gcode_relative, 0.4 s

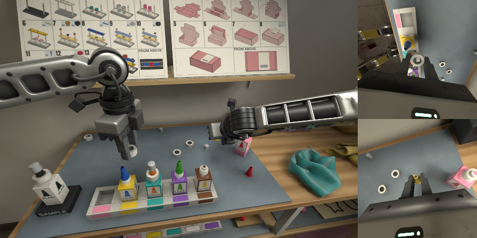R 552 -214 99, 67 -1 -74, -2 -100 0, 17. L 425 78 184, 1 0 -100, 95 -31 1, 33. Base. Camera 129 -12 452, 84 -11 -53, -13 -99 0

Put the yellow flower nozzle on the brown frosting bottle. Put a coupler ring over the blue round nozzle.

T1 G91 G1 X-54.0 Y26.3 Z33.4 A-0.3 B-0.3 C26.5 S14.4
T2 G91 G1 X-24.5 Y15.3 Z-11.7 A-0.1 B-0.1 C6.1 S25.4
